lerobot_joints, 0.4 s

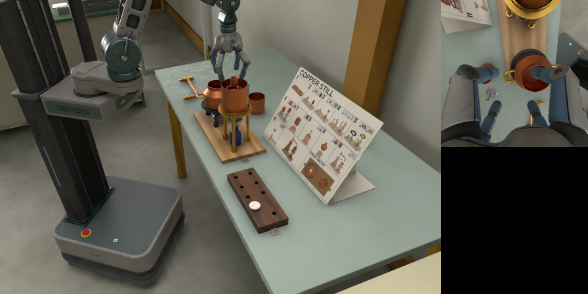R joints 10 -51 20 104 0 56 -126, 511 218 933, -1 0 -100, -97 23 0, 88, tips 0 -53 157, 54 0 158, 0 54 158, -54 0 158. Torso joints 579. Base. Camera 889 -1000 1534, -27 75 -60, 95 30 -4
{"j1.pos": 10.5, "j2.pos": -51.2, "j3.pos": 20.1, "j4.pos": 103.9, "j5.pos": -0.2, "j6.pos": 56.3, "j7.pos": -125.9, "grip.pos": 55, "thumb_x.pos": 0.0, "thumb_y.pos": -53.4, "thumb_z.pos": 157.3, "index_x.pos": 54.0, "index_y.pos": 0.0, "index_z.pos": 157.7, "middle_x.pos": 0.0, "middle_y.pos": 54.1, "middle_z.pos": 157.7, "ring_x.pos": -54.3, "ring_y.pos": 0.0, "ring_z.pos": 157.7, "t1.pos": 579.1, "forward.pos": 0.0, "left.pos": 0.0, "turn_left.pos": 0.0}

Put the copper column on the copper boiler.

{"j1.pos": 1.2, "j2.pos": -40.3, "j3.pos": 36.3, "j4.pos": 82.7, "j5.pos": 0.5, "j6.pos": 61.1, "j7.pos": -123.9, "grip.pos": 53, "thumb_x.pos": 0.0, "thumb_y.pos": -52.8, "thumb_z.pos": 157.2, "index_x.pos": 52.0, "index_y.pos": 0.0, "index_z.pos": 157.5, "middle_x.pos": 0.0, "middle_y.pos": 52.0, "middle_z.pos": 157.5, "ring_x.pos": -52.7, "ring_y.pos": 0.0, "ring_z.pos": 157.6, "t1.pos": 579.0, "forward.pos": 0.0, "left.pos": 0.0, "turn_left.pos": 0.0}
